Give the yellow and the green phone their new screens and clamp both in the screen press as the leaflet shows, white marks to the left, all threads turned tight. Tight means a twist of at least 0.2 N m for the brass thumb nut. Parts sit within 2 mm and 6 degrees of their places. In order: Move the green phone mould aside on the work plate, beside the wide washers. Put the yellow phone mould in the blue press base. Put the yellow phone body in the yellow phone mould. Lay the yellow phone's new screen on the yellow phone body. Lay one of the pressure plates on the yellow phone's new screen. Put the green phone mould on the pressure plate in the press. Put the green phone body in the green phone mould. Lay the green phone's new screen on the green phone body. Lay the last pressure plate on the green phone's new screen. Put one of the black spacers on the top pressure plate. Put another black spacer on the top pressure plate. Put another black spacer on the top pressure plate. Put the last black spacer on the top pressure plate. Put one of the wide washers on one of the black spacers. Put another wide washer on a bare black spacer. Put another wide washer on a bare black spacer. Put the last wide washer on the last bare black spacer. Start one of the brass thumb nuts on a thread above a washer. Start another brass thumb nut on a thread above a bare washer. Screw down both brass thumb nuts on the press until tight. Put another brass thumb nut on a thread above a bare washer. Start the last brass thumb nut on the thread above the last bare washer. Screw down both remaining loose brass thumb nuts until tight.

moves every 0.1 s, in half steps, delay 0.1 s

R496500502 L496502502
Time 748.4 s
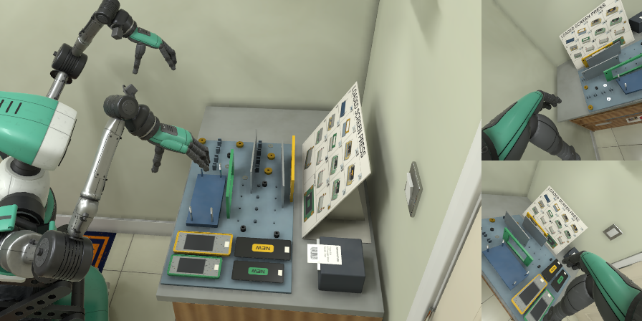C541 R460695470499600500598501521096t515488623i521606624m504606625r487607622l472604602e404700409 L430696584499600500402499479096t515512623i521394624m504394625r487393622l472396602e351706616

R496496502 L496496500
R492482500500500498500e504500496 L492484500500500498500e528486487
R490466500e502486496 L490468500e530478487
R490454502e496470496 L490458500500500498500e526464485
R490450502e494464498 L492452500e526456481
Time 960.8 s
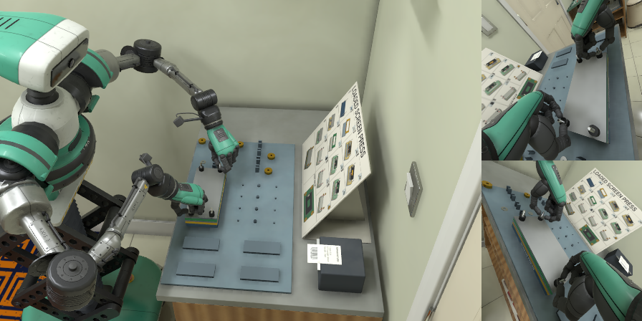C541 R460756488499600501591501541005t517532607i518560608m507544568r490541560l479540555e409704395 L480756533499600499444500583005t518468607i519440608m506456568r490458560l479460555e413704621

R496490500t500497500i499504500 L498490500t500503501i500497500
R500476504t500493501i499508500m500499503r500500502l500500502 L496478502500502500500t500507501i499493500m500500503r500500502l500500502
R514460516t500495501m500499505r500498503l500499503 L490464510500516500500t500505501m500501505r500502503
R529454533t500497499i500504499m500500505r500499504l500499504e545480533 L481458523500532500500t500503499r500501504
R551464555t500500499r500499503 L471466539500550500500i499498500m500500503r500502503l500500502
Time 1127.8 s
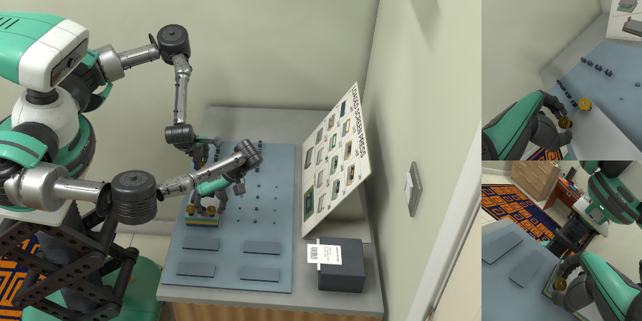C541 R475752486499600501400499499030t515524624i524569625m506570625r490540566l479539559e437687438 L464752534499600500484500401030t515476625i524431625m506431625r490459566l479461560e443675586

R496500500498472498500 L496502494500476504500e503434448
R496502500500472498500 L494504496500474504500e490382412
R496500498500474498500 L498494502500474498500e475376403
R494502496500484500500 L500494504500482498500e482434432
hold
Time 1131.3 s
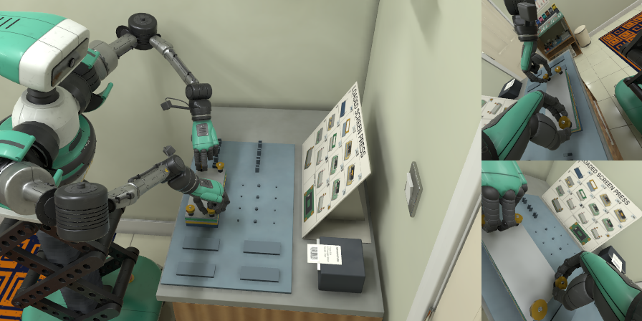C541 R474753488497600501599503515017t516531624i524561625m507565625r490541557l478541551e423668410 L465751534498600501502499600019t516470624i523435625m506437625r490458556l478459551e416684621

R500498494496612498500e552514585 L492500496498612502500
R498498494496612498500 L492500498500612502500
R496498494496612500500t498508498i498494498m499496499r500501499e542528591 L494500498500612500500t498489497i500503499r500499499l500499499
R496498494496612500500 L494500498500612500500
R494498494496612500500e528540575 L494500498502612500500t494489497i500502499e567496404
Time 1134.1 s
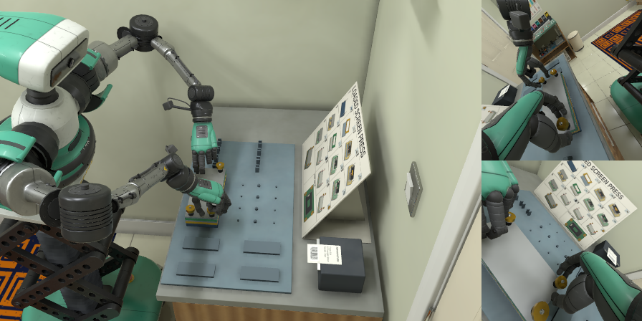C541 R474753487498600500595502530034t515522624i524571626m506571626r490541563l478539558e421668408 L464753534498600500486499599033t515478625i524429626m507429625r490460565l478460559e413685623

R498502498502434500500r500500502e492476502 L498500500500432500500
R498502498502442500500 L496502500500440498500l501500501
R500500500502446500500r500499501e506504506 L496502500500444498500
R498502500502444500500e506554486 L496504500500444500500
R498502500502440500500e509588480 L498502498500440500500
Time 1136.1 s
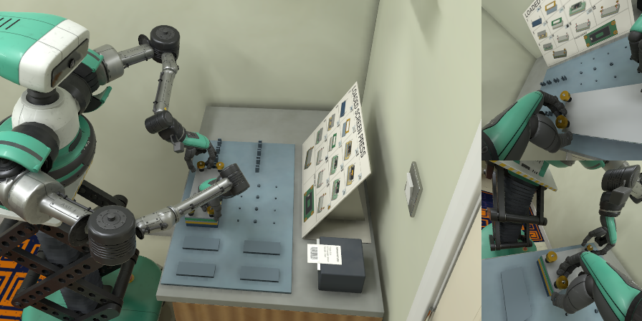C541 R475754487499600500444499583034t515523624i524571626m506571626r490540566l478539560e428692414 L464754534499600500410499457033t515477625i524429626m507429625r490460566l479461560e432687607

L498502500
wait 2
Rt500505500i500495500m500495500
Ri500494500
R496502500498500498500t500505500i500494500m500495500
Rt500505500i500494500m500494500
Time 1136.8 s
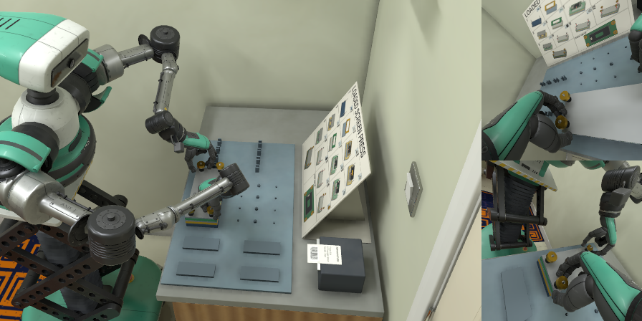C541 R475754487499600500444500583025t515527624i524566626m506566626r490540566l478539560e428692414 L464754534499600500410499457033t515477625i524429626m507429625r490460566l479461560e432687607

R496500500500500500500t500504500i500494500m500495500
Rt500504500i500494500m500494500
Rt500504500i500494500m500494500
R498500498500506500500t500504499i500497499m500498499
R498502498500534500500t501512496i499494497m500495496r500501498l501500498
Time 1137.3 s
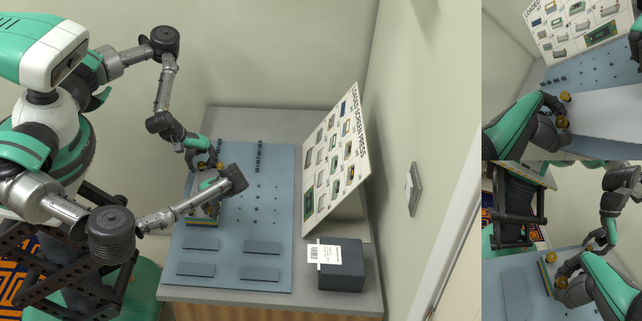C541 R475754487499600500444500583015t515531625i524560626m506560627r490540566l478539560e428692414 L464754534499600500410499457033t515477625i524429626m507429625r490460566l479461560e432687607

R498502498500564500500t502519493i498491496m500492495r500500497
R496500498500580498500t502520493i498490496m500491495r500500497l501500497e471490457
R496498500500582498500i498490496m500490496r500500497
R496496502500582498500t504516494r500500497l501500498
R496496502500582498500r500500497l500500498e481468478
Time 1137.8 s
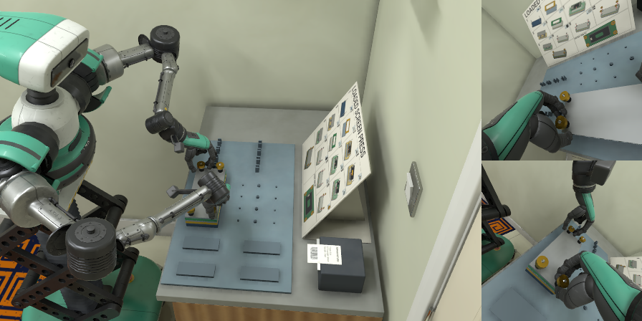C541 R475755487499600499502501600009t513535623i524557625m507560625r490540562l479539556e420689403 L464754534499600500410499457033t515477625i524429626m507429625r490460566l479461560e432686607

R498496502500578498500t506517494i498491497r500500497l500500498
R498496502500574500500
R498496500500572500500r500501497l500501498
R498496500500572500500
R498496502500574500500
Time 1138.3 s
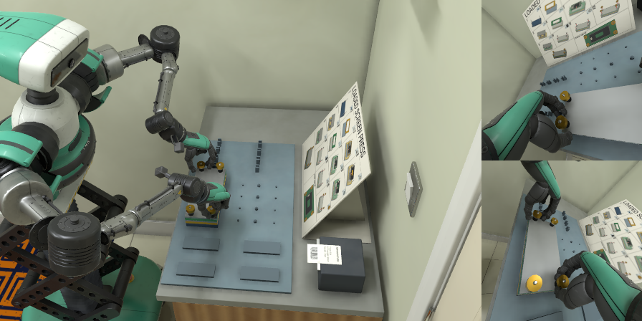C541 R474755487498600500565501576009t513535623i525557625m507560625r490540558l479540553e416680398 L464754534499600500410499457033t515477625i524429626m507429625r490460566l479461560e432687607

R498496502500580500500t506517494r499501499l500501498
R498496502498584498500
R500496502498584498500
R500496502500584500500t507518494r500501499l500501499
R500496500500584500500e546508561
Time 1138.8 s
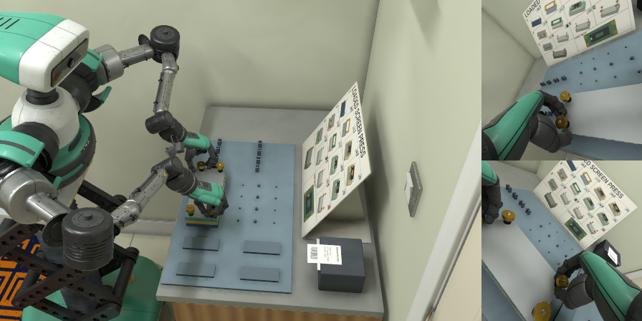C541 R474755487498600501599501514009t513534623i525557625m507559625r490542557l478541551e420682403 L464754534499600500410499457033t515477625i524429626m507429625r490460566l479461560e432687607

R500496500498586500500
R500496500498586500500t509519493r500501500
R500494500498584500500e538516573
R500494498498584500500
R500494498498584502500e528518569
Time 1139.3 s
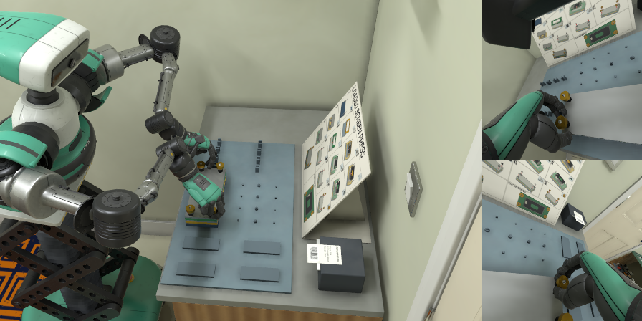C541 R475755488500600501581501442009t518534624i524555624m507559625r490543556l478542551e431685419 L464754534499600500410499457033t515477625i524429626m507429625r490460566l479461560e432687607

R496496498500584502500t501519493i498495498e524496569
R496496496500586502500t499519493i498494498m499488495e520472571 L496500500
R494494494500586502500e516484566 L494498500500500500500
R492494494498572502500t498517494i499496499m498486494
R490496496500540502500
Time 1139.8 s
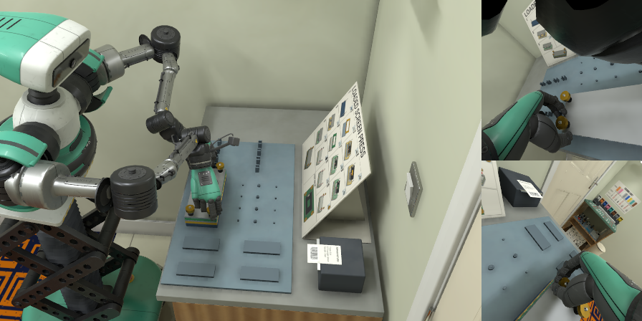C541 R476755487500600501518501402005t521537623i523552623m507560626r490543556l478542551e436683436 L464754534498600499410498457033t515477625i524429626m507429625r490460566l479461560e432687607

L496500498
hold
Rt497517494i500499500m500486493
hold
Rt498510497m500491496 Lt500495500i500505500m500504501
Rt500502499i500499499m499498499 Lt500494500i500506500
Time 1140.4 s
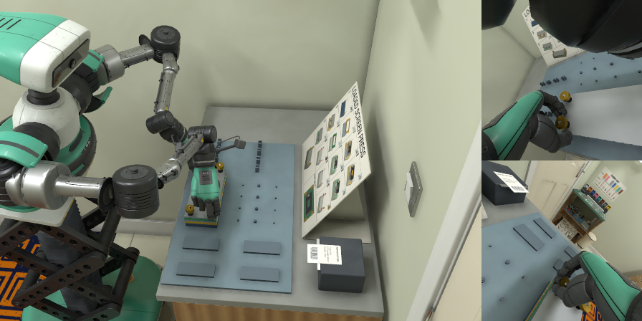C541 R476755487500600501508501400005t519536624i523552624m506560626r490543556l478542551e437685438 L464754534498600500410498457033t515477625i524429626m507429625r490460566l479461560e432687607

Rt500499500i500500499m499501500 L494500500500500500500i500506500m500505500
Rt500499500i500501500m499501500 Lt500495500i500506500m500506500
Rt499499500i500502500m500502500 L496500500t500495500i500506500m500506500
Rt499499500i500502500m500502500 Li500506500m500505500
Rt498493499i500510500m500507499r500499502l500499502 Lt500500499i500506500m500506500
